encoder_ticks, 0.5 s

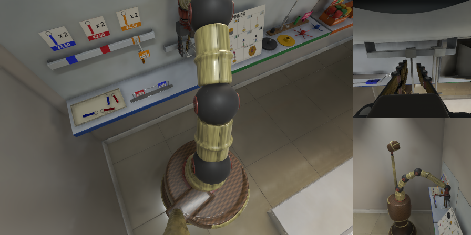R joints 32 33 15 70 0 61 -20, 631 -371 149, 1 0 -100, -21 -98 0, 28. Torso joints 154. Base. Camera 28 148 826, 35 -27 -89, -61 -79 0
2410,2420,2224,2850,2050,2738,1820,28,154,0,0,2048

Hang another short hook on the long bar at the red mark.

2410,2423,2226,2850,2051,2733,1820,0,154,0,0,2048
